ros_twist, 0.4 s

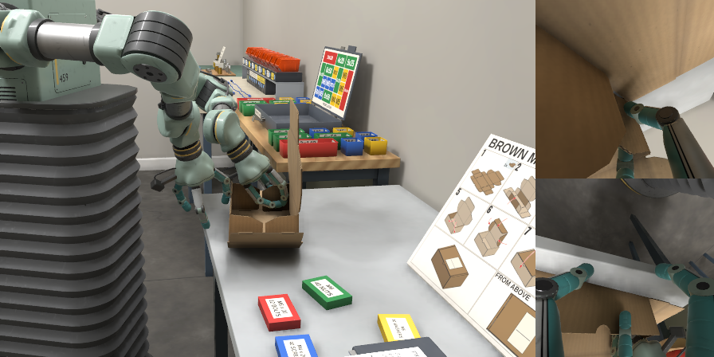R 393 13 46, 15 31 -94, -22 94 27, 87, tips 0 -53 147, 45 26 147, -43 26 146. L 543 147 26, 58 13 -80, -19 98 3, 0, tips 0 7 145, 0 -6 143, -9 -4 145. Base. Camera 703 -1127 478, -14 95 -29, 99 15 2

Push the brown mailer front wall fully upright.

right_twist: {linear: {x: 0.002, y: -0.002, z: -0.002}, angular: {x: 0.00, y: 0.00, z: 0.00}}
right_gripper: {position: 0.090}
right_thumb: {thumb_x: 0.000, thumb_y: 0.000, thumb_z: 0.000}
right_index: {index_x: 0.000, index_y: 0.000, index_z: 0.000}
right_middle: {middle_x: -0.001, middle_y: -0.001, middle_z: 0.001}
left_twist: {linear: {x: -0.002, y: -0.001, z: 0.001}, angular: {x: 0.07, y: -0.44, z: 0.02}}
left_gripper: {position: 0.032}
left_thumb: {thumb_x: 0.000, thumb_y: 0.000, thumb_z: 0.000}
left_index: {index_x: 0.000, index_y: 0.000, index_z: 0.000}
left_middle: {middle_x: 0.000, middle_y: 0.000, middle_z: 0.000}
cmd_vel: {linear: {x: 0.000, y: 0.000}, angular: {z: 0.000}}
